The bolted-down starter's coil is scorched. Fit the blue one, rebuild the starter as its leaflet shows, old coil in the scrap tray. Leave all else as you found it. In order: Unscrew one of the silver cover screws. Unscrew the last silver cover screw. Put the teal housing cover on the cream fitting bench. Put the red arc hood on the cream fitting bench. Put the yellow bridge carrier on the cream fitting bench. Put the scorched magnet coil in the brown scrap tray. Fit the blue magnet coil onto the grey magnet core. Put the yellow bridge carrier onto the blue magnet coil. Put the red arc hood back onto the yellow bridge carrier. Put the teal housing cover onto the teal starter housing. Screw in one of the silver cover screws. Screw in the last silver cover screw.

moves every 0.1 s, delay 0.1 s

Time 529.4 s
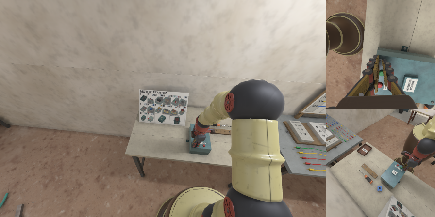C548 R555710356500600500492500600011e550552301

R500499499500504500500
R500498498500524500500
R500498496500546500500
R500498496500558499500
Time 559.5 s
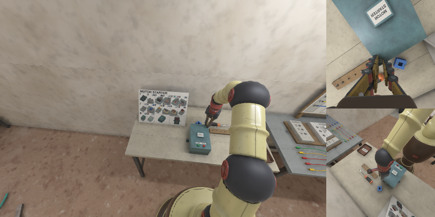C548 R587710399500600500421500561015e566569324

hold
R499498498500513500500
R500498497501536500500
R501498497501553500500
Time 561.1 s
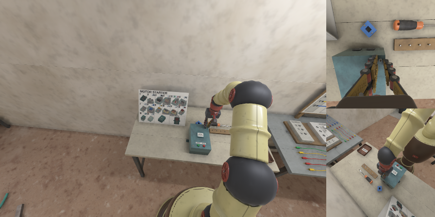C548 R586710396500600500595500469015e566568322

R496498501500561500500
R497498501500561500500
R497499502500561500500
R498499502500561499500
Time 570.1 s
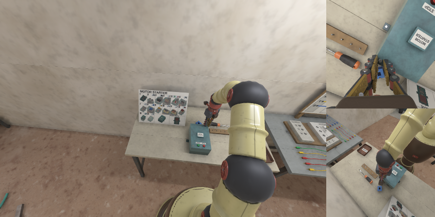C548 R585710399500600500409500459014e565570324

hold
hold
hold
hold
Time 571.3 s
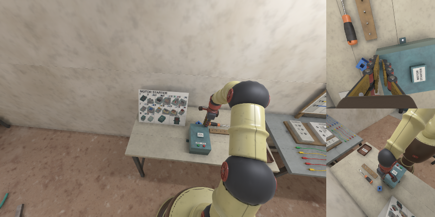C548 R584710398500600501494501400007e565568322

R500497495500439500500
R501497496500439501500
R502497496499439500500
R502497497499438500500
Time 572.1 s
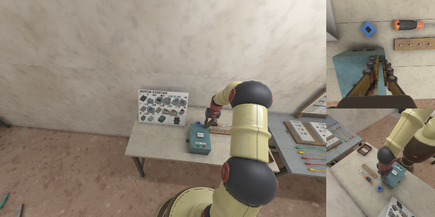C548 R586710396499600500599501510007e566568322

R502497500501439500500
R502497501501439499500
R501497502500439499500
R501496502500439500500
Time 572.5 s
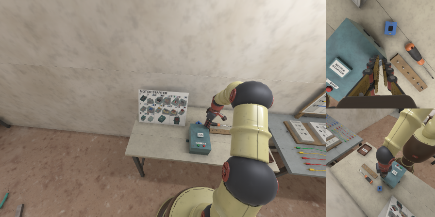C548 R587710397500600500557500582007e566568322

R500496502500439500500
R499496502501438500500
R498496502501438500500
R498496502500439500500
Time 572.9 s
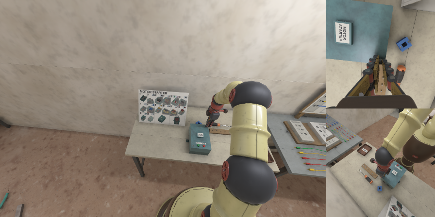C548 R588710398500600500474500596007e566569322

R498498502500443500500
R498499501500463500500
R499499500500485500500
hold
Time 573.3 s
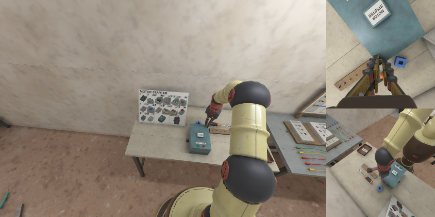C548 R587709399500600500421500561007e566569323

hold
R499498499500500500510
R499499499500500500508
hold
hold
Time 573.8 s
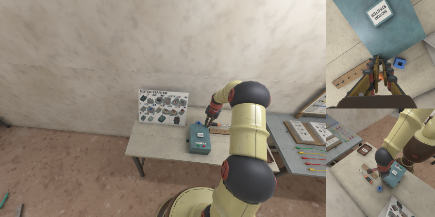C548 R587710399500600500420500560008e566569323

hold
hold
hold
hold
R499493499500500500538
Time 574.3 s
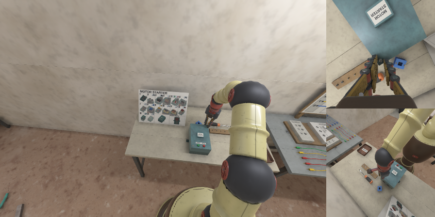C548 R587710399500600500420500560016e566569323

R499487498500503500500
R499484498501514500500
R498485496501529500500
R495488493500543500500
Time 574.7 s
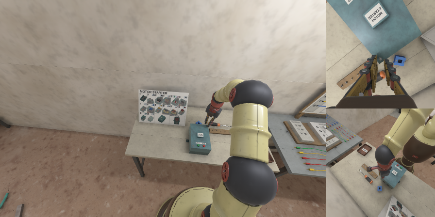C548 R587705399500600501434499575023e566566321

R492491490499552500500
R490493488500557500500
R490494487500558500500
R490495487500558500500
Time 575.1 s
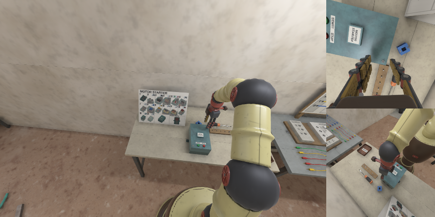C548 R584702394500600501505499600054e564563317

R490497487500558500500
R490498487500558500500
R490498487499558500500
R490498488500558500500
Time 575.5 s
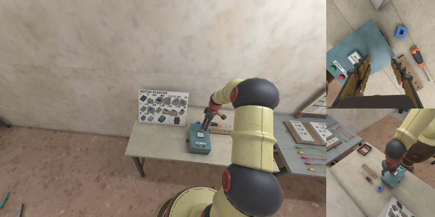C548 R580702390500600501577500564054e561560315

R490498487500558500500
R490498487500558500500
R490498487500558501500
R490500487500558501500
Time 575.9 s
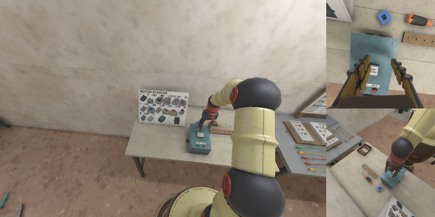C548 R576702385500600501599500487054e559558312

R491500487500558500500
R491500487500558500500
R491501487500557500500
R491503488500557500500
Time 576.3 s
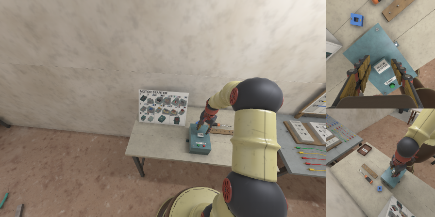C548 R572703380500600501558500419054e558556309

R492504489500555500500
R494506491500546501500
R496507494500535501500
R498509498500520500500
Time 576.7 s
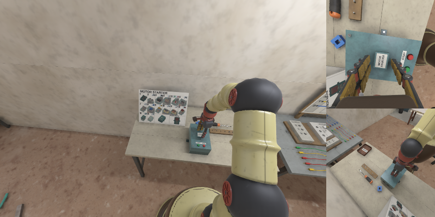C548 R570705377500600501496501400054e557556309

R499511499
R500510499500501500500
R501506499
hold
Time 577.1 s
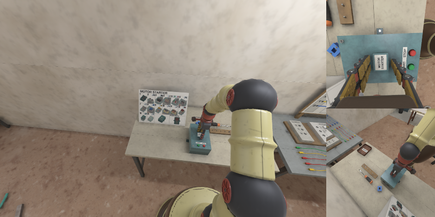C548 R569710377500600500489500401054e557559311

hold
hold
R500499499500500500472
hold
hold
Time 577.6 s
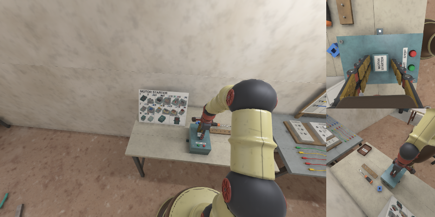C548 R569710377500600500489500401054e557559312

hold
hold
hold
hold
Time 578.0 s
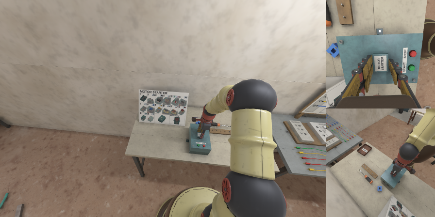C548 R569710377500600500489500401040e557559312

hold
hold
hold
R500496499
R500493499
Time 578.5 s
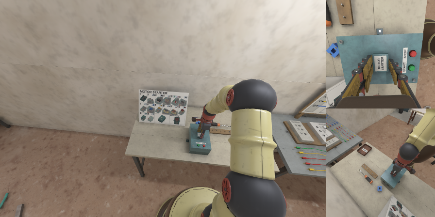C548 R569710377500600500489500401039e557559311

R500491499
R500490499
R500492499
R500493500
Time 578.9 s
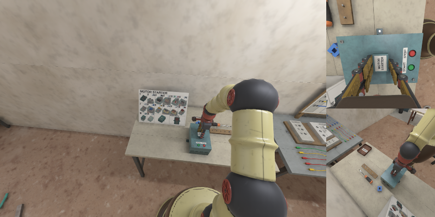C548 R569708377500600500489500401039e557557310

R500496499
hold
hold
hold
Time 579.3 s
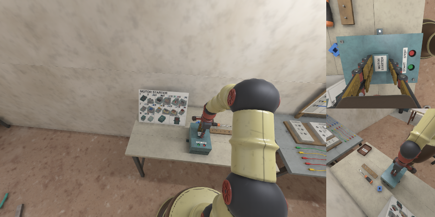C548 R569707377500600500489500401039e557557310

R500491499
R500483499
R500470500
R498462499
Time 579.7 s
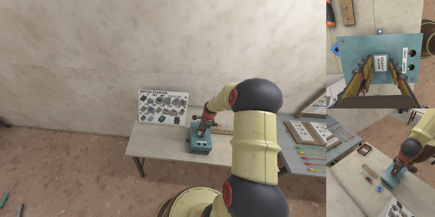C548 R569702376500600500489500401039e556554306

R487458498
R471462495
R452474494
R439488492
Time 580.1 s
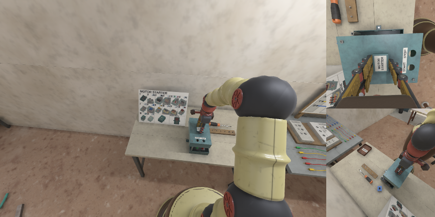C548 R559688376500600501489501401039e550547298

R432498491
R433502492
R440514492
R450531492
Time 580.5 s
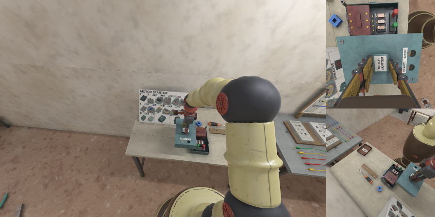C548 R533690373501600500489501401039e540547297

R469549494
R487558498
R499554499
R502543499
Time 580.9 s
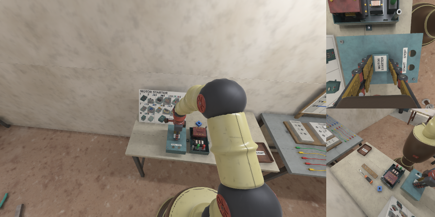C548 R524712372500600499489499401039e535558310

R502528498
R501518497
R501510499
R501506499
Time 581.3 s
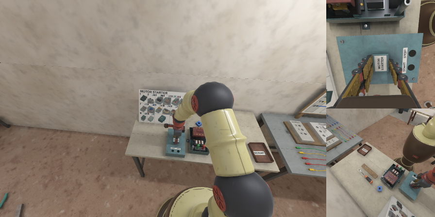C548 R524721371500600500489500401039e534564315

hold
hold
R501501499500500500512
hold
hold
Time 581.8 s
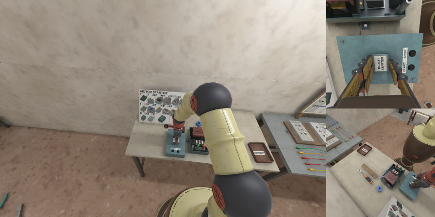C548 R524722372500600500489500401039e534564316

hold
hold
hold
hold
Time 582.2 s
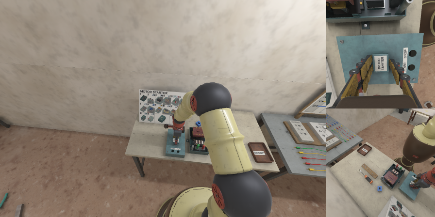C548 R524722372500600500489500401051e534564316

hold
hold
hold
R501493498
R502485498
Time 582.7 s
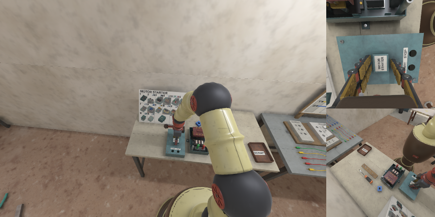C548 R524722372500600500489500401052e534564315

R502469499
R506456500
R520450507
R538455512
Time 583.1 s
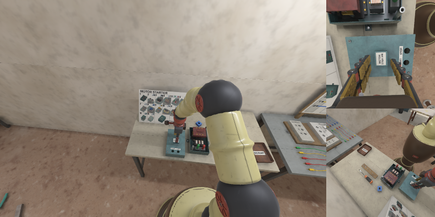C548 R527707373500600501489501401052e537555307

R554472518
R563488522
R566498523
R565500523
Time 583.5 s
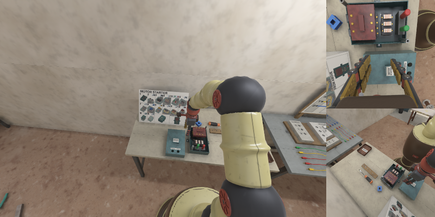C548 R550699381499600500489500401052e548554308

R557503518
R546506514
R530509509
R517510505
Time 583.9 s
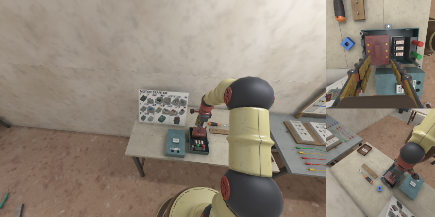C548 R569702387499600500489500401052e556559313

R507509502
R503506499
hold
R500500499
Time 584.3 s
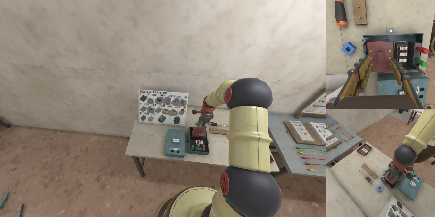C548 R571705388500600500489500401052e558560315

hold
hold
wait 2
R500503499500499500473
R500507499
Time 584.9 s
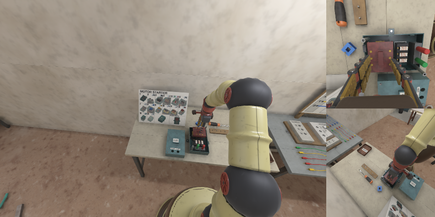C548 R571705388500600500489500401052e558561316

R500511499
R500511500
R499511499
R499510499
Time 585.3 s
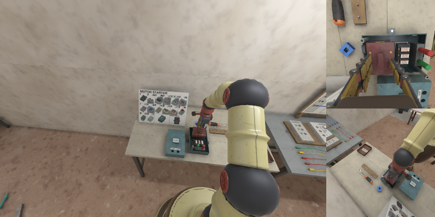C548 R571710388500600500490500401039e558564318

R500507499
R500504499
R500501499
R500500498
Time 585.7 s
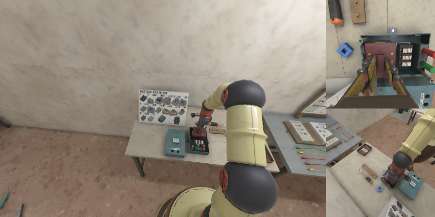C548 R571714388500600500490500401025e558565319

hold
hold
R500498499500500501482
hold
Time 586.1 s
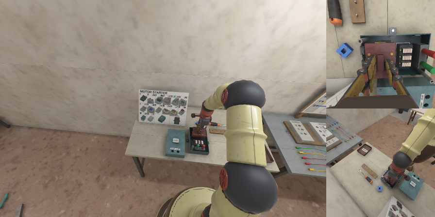C548 R571714388500600500490500401025e558565320

hold
hold
hold
hold
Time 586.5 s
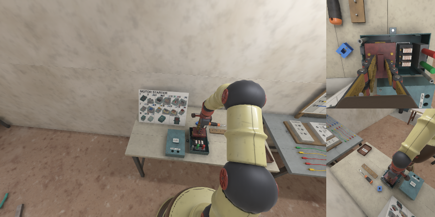C548 R571714388499600500490500401018e559565320

hold
hold
hold
hold
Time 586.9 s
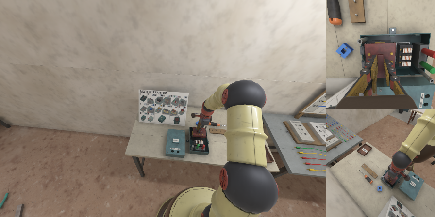C548 R571714388499600500489500401015e559565320

R500494499
R500489499
R500483499
R500480499
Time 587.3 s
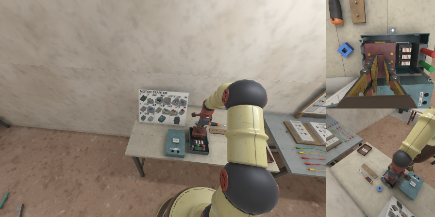C548 R571711388499600500490500401015e558563318

R502469497
R507460493
R522466477
R538480461
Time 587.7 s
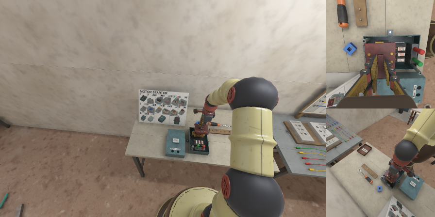C548 R575698384500600500490500401015e559556309

R548492452
R550497451
R548500451
R547503453
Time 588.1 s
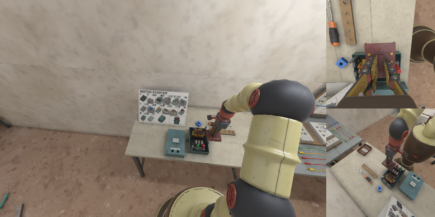C548 R594696366498600501490501401015e566551298

R542515457
R536531463
R522549476
R509558489500500499500
